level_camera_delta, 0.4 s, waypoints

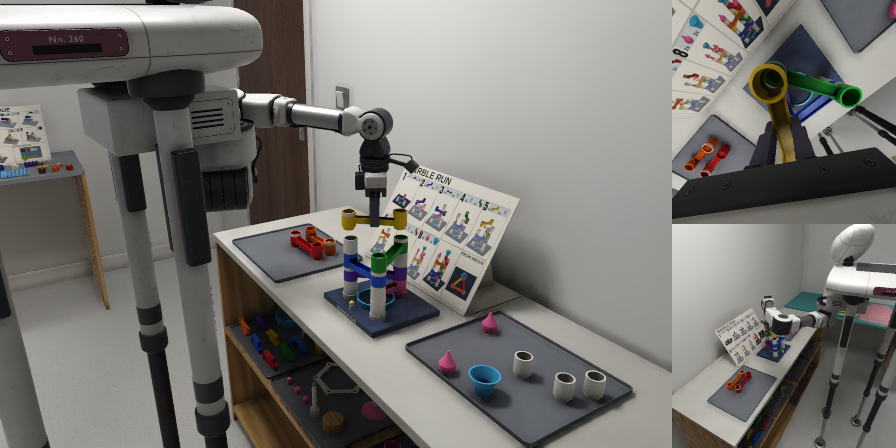R 83 445 1204, 0 100 0, -1 0 -100, 21. Base. Camera 662, -1 35 94, 100 2 0

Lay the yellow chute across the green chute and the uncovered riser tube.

R503503498500499500494 B500500500
